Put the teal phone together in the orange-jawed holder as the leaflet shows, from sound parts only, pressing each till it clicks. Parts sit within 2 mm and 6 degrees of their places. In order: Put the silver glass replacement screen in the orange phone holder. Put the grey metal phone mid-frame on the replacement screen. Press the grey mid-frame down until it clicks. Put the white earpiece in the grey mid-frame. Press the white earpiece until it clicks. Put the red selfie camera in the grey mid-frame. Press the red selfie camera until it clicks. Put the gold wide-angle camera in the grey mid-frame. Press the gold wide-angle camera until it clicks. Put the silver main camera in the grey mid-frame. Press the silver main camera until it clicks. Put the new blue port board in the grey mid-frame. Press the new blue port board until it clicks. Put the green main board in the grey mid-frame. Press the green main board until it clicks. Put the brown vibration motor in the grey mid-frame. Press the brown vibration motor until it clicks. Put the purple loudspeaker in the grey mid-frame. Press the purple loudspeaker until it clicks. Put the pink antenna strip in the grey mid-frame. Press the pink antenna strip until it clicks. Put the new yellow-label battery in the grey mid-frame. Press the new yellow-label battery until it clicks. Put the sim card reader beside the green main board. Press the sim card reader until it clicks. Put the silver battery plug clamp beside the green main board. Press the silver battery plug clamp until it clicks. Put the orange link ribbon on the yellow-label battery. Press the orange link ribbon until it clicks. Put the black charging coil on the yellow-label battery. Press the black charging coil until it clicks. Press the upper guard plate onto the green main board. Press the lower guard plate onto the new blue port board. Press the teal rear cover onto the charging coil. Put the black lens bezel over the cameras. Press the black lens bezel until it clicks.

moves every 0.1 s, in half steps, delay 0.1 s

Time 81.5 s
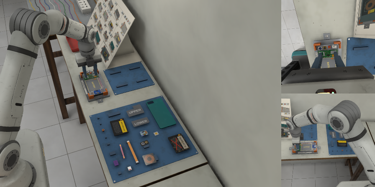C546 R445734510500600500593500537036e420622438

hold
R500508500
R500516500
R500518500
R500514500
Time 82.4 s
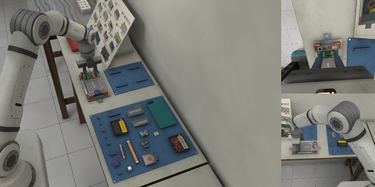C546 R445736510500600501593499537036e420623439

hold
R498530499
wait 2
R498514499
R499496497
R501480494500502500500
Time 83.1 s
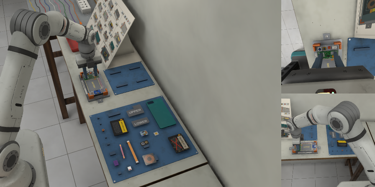C546 R445736510500600501593500537036e420624439

R505466482502504501500
R514470451506508501500
R522484420509512500483
R527492402512516499500
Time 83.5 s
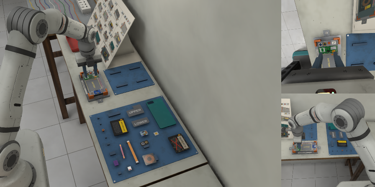C546 R447731505500600502594500534036e420618434

R529496398511516501500
R530500396511516501500
R531500395511516501500
R529500394511516501500
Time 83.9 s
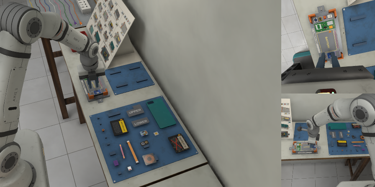C546 R453731484500599511597497523019e421608419

R528500395510516503500
R528500395510516503500
R528500395510516503500
R528500395510516503500
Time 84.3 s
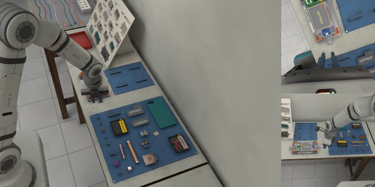C546 R459731461500598519599497511019e423601404

R529502398510516503500
R527508406508514502500
R522516421508512502500
R512522450505508503500
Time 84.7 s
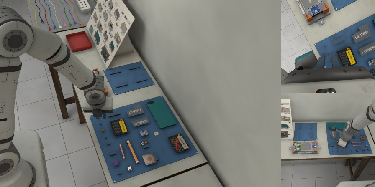C546 R465731439501596527600499499019e424597392

R505522476502504501500
R504514493
hold
R500500500
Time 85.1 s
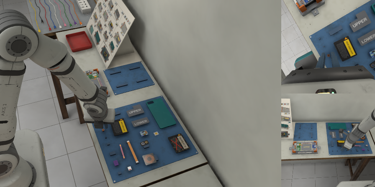C546 R467735432501596529600500495019e428598391

hold
hold
hold
R500508500
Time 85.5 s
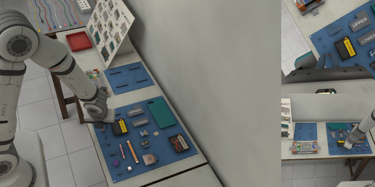C546 R467735432501596529600500495019e428598391

R499514502
R499516502
R500514500
hold
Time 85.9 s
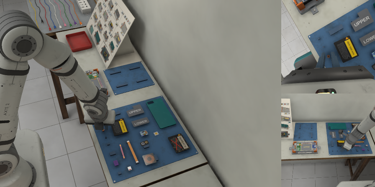C546 R467738433502596529600500495019e430599392

R500504500
hold
R500500500500500500489
hold
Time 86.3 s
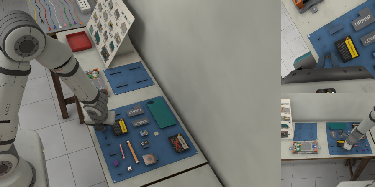C546 R467739433502596529600500495019e431600393

hold
hold
hold
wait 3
R499484502
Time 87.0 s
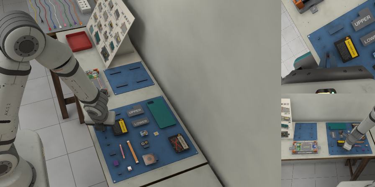C546 R467739433502596529600500495009e431600393

R496466509
R486458538
R478462567
R473476589
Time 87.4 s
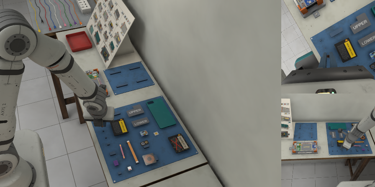C546 R466733436502596529600500495009e426598391

R469488597
R469496598
R466500599
R466500599
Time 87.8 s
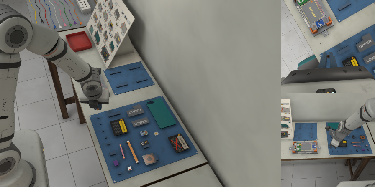C546 R459730456502596529600500495009e422598399

R468500600
R470504590
R476508575
R485512548
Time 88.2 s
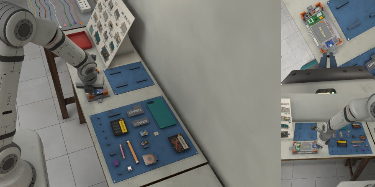C546 R452730476502596529600500495009e420602410

R493516523
R496510507
R499504502
hold
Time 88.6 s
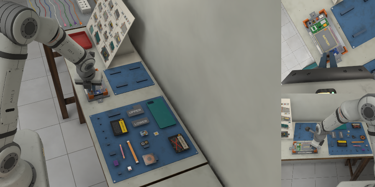C546 R450733483501596529600500495009e420605415

hold
hold
R500506500
R500512500
R500512500
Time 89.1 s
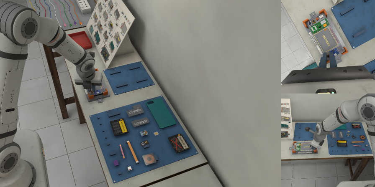C546 R450733483501596529600500495009e421605415

R500508500
hold
R500502500500500500505
hold
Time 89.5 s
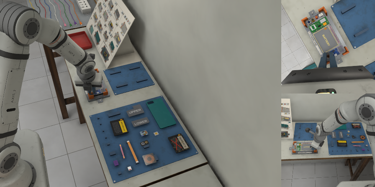C546 R450735483501596529600500495009e421606417

hold
hold
hold
R500492500
R500486500497500501500
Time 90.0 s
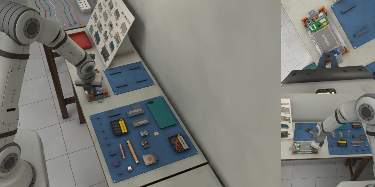C546 R450735483501596529600500495014e421606417

R500488500484500501500
R503496499468500502493
R505502498462500501500
R506502496462502501500
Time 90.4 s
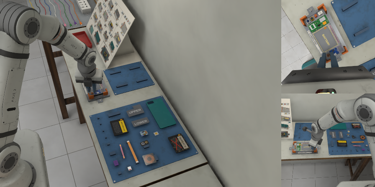C546 R450734483500599514600500495014e421607418

R504500497476502499500
R502500501491500500500
hold
R500500500500500500495
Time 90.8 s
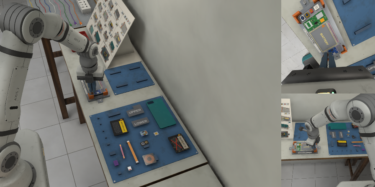C546 R451734483500600500600500494004e422611424

hold
R498500499
R500504500
R500508500
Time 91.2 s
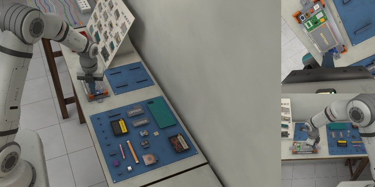C546 R451734483500600500600500494000e422611424

R500512500
R498510499
R498510499
R500512500
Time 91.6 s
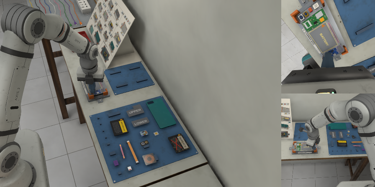C546 R451736483500600500600500494000e422611425

R500514500
R498518499
hold
hold
R498506499
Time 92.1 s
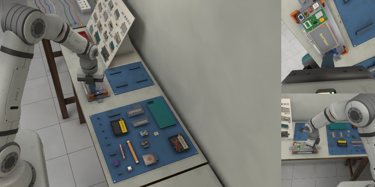C546 R451736483501600500600499494000e422612425

R499496497
R502480492502498501500
R505468482504496502500
R517472453507492504500
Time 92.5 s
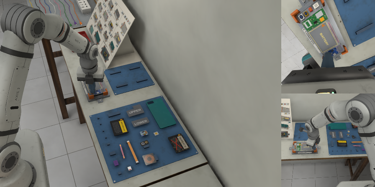C546 R451735482500600500600500495000e422611423

R528486422509490504524
R533494403510488503500
R533496398510486503500
R534498396512486504500
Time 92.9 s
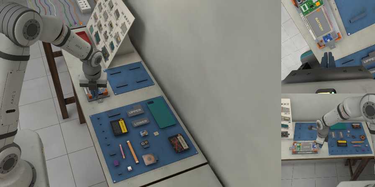C546 R456731468498600506600502502007e423604412

R536500397512486504500
R534500396510486503500
R533500398511484501500
R534500396511484501500
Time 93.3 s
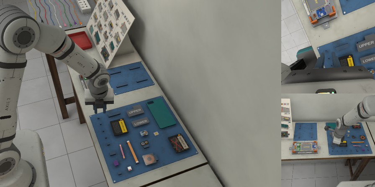C546 R463731448495599513599504511024e426600398

R536500397511486501500
R535500399511486501500
R535500399511486501500
R534502396511486501500
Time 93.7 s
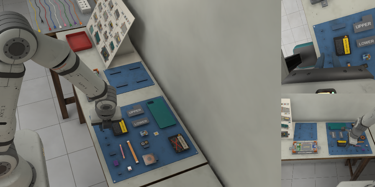C546 R471731424491597522597503523024e429598386

R535502399511486501500
R533506407511486501500
R528512422509488500500
R518520451505492498500
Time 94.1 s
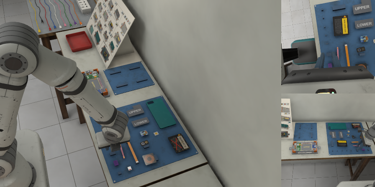C546 R478731402488595530594501533024e434599376

R507520477503496499500
R502514492
hold
hold
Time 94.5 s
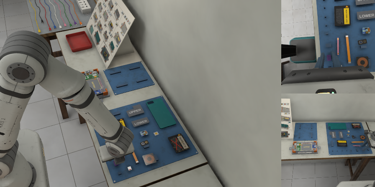C546 R481735395487594532593500536024e440601372

hold
hold
R503506499
R503514499
R503516499
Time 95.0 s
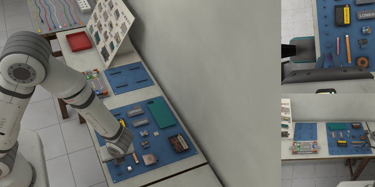C546 R481735395488594532593500536024e440601372

R500514500
R500508500
R500504500
hold
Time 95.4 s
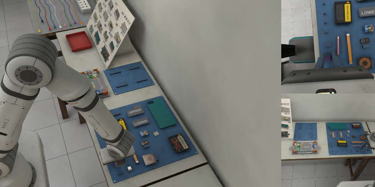C546 R481738395487594532593500536024e443603373

hold
R500500500500498500487
hold
hold
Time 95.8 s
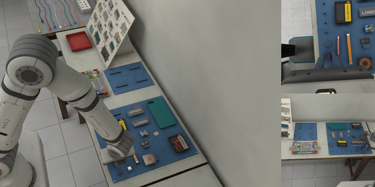C546 R481738395487594532593500537024e443603373

hold
hold
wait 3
R499484502
R497466510
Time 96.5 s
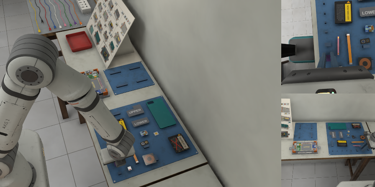C546 R481738395487594532593500537014e443603373

R490458538
R485462566
R481474587
R478488597500500500500
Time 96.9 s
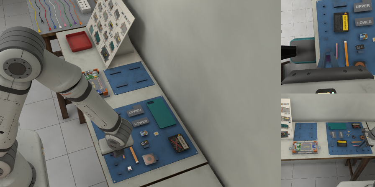C546 R480731402487594532593500537014e436599376

R478498601
R478500601
R478500601
R477500603
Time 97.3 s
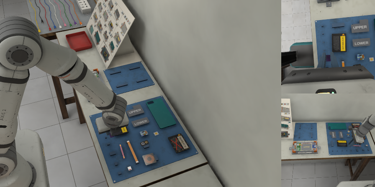C546 R475729424487594531593500537014e433599385

R477500603
R478500601
R478500601
R478500601
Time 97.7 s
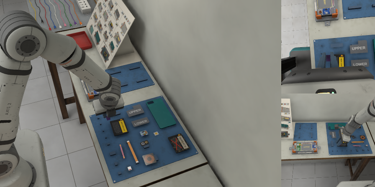C546 R470729445487594531593500537014e431601395

R478500601
R478500601
R478500601
R477500600
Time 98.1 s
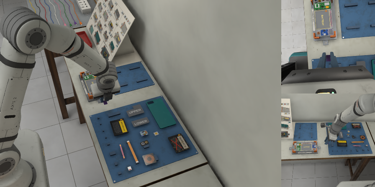C546 R466729464487594531593500537014e430604405

R479504590
R485508575
R492514547
R495516522
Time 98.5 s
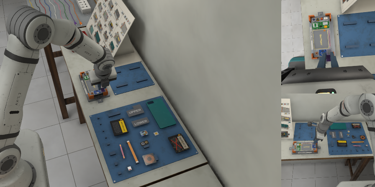C546 R461730486487594532593500537014e430609416

R496510507
R499504502
hold
hold
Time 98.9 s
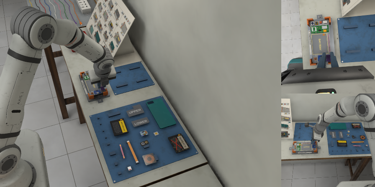C546 R460733490487594532593500537014e430611419

hold
R500506500
R500514500
R500514500
R500508500
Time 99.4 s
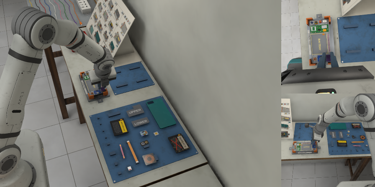C546 R461734490487594532593500537014e431611419

R500504500
R500502500500500500510
R500502500500500500505
hold
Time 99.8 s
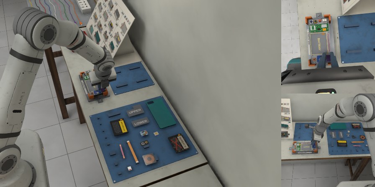C546 R461735489487594532593500537014e431612420

hold
hold
hold
R500498500
R500492500
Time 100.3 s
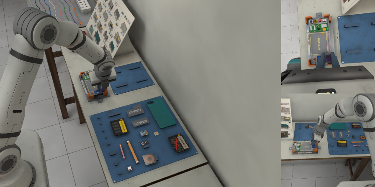C546 R461735489487594532593500537019e431612420

R498486499498500499500
R498490495487500496500
R499496493478500491488
R502502492472500488500
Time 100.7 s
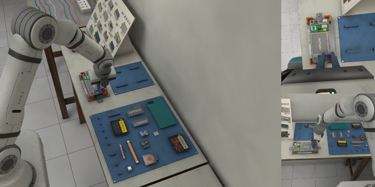C546 R460733489488595528593500537019e430611420

R500502491471500487500
R500502491471500487500
R500500491472500488500
R501500494483500494500
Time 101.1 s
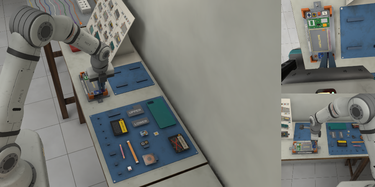C546 R460734487497600508593500537004e427613424

hold
R501500498498500499500
R500500500500500500495
hold
